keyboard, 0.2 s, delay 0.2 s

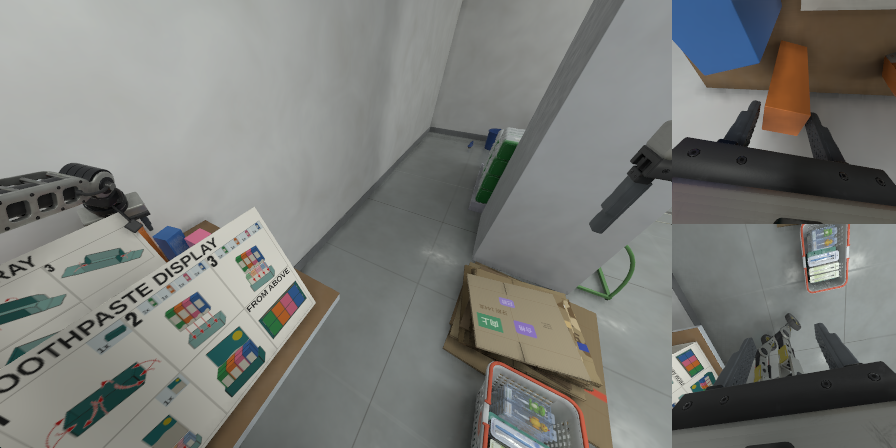R 387 188 206, 0 100 0, 86 0 -50, 75. L -553 412 456, -29 91 29, -71 0 -70, 58. Base. Head 0 40. Camera 1356, 0 64 77, 100 0 0

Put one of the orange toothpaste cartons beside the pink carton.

L> r14 s1 x17
